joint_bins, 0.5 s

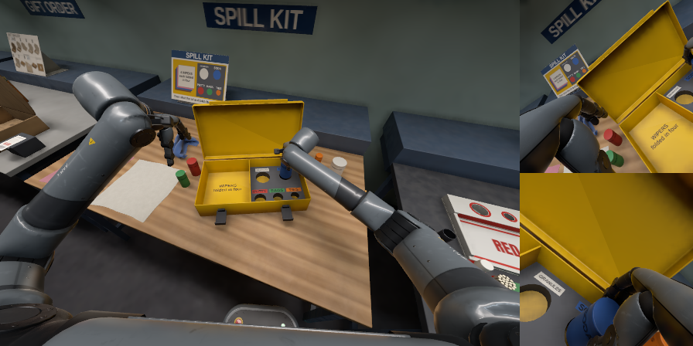R joints 44 28 -46 82 25 -66 44, 692 -91 126, 0 -1 -100, 99 12 0, 48, tips 18 11 124, 26 76 125, 6 75 124, -14 43 56. L joints 21 57 -5 133 49 -97 43, 519 269 335, 0 0 -100, -100 0 0, 96, tips 17 13 122, 29 -106 123, 6 -107 125, -13 -40 67. Torso joints 717. Base. Head 3 48. Camera 129 4 670, 67 3 -74, 5 -100 0

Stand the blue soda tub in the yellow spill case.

126 126 127 123 126 133 128 88 128 128 128 128 128 128 128 128 128 128 128 128 128 128 128 128 128 128 128 255 128 128 128 128 128 128 128 128 128 128 128 128 128 128 128 128 128 128
